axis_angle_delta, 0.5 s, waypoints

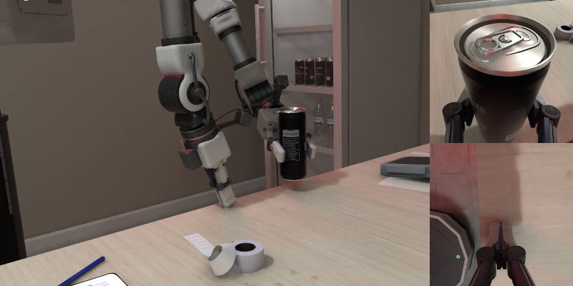R 542 -151 17, 24 24 -94, 71 -71 0, 0. L 667 -71 83, 38 -84 -38, -91 -41 0, 50. Camera 705 -998 311, -20 96 -21, 98 19 -6

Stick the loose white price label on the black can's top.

right position: -1.1 -1.0 -1.4; rotation: -0.57 0.82 0.02 1.7
left position: 0.1 -0.1 0.0; rotation: 0.94 0.33 0.10 0.2; gripper: 4.2
